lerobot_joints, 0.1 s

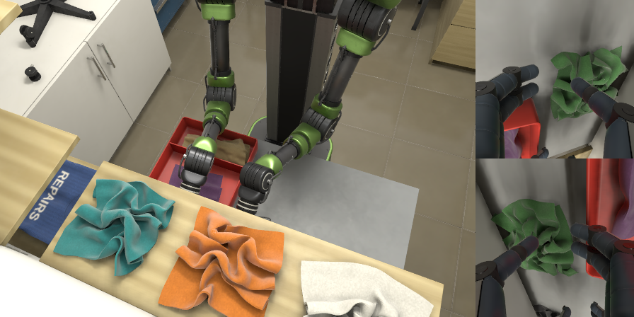R joints -15 18 97 -17 -52 -160, 705 -97 105, 42 3 -91, -91 5 -42, 36, tips 0 -27 146, 12 26 147, -12 26 147. L joints -18 18 98 -19 -57 -157, 682 69 92, 36 -3 -93, 93 4 36, 36, tips 0 27 146, 12 -26 147, -12 -26 147. Torso joints 569. Base. Camera 931 255 1183, -42 -25 -88, -38 92 -8
{"right_j1.pos": -14.5, "right_j2.pos": 18.2, "right_j3.pos": 97.2, "right_j4.pos": -17.0, "right_j5.pos": -52.2, "right_j6.pos": -159.9, "right_grip.pos": 29, "right_thumb_x.pos": 0.0, "right_thumb_y.pos": -27.3, "right_thumb_z.pos": 145.6, "right_index_x.pos": 11.5, "right_index_y.pos": 25.8, "right_index_z.pos": 146.6, "right_middle_x.pos": -11.5, "right_middle_y.pos": 26.0, "right_middle_z.pos": 146.7, "left_j1.pos": -18.1, "left_j2.pos": 17.6, "left_j3.pos": 97.5, "left_j4.pos": -19.3, "left_j5.pos": -56.6, "left_j6.pos": -157.3, "left_grip.pos": 29, "left_thumb_x.pos": 0.0, "left_thumb_y.pos": 27.4, "left_thumb_z.pos": 145.5, "left_index_x.pos": 11.5, "left_index_y.pos": -26.1, "left_index_z.pos": 146.6, "left_middle_x.pos": -11.5, "left_middle_y.pos": -25.8, "left_middle_z.pos": 146.5, "t1.pos": 569.0, "forward.pos": 0.0, "left.pos": 0.0, "turn_left.pos": 0.0}

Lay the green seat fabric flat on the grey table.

{"right_j1.pos": -14.1, "right_j2.pos": 19.9, "right_j3.pos": 93.6, "right_j4.pos": -17.3, "right_j5.pos": -49.4, "right_j6.pos": -159.3, "right_grip.pos": 29, "right_thumb_x.pos": 0.0, "right_thumb_y.pos": -27.3, "right_thumb_z.pos": 145.5, "right_index_x.pos": 11.5, "right_index_y.pos": 25.9, "right_index_z.pos": 146.5, "right_middle_x.pos": -11.5, "right_middle_y.pos": 26.0, "right_middle_z.pos": 146.6, "left_j1.pos": -17.6, "left_j2.pos": 18.5, "left_j3.pos": 94.3, "left_j4.pos": -19.3, "left_j5.pos": -53.4, "left_j6.pos": -157.3, "left_grip.pos": 29, "left_thumb_x.pos": 0.0, "left_thumb_y.pos": 27.4, "left_thumb_z.pos": 145.5, "left_index_x.pos": 11.5, "left_index_y.pos": -26.2, "left_index_z.pos": 146.5, "left_middle_x.pos": -11.5, "left_middle_y.pos": -25.9, "left_middle_z.pos": 146.5, "t1.pos": 569.0, "forward.pos": -0.1, "left.pos": 0.0, "turn_left.pos": 0.0}
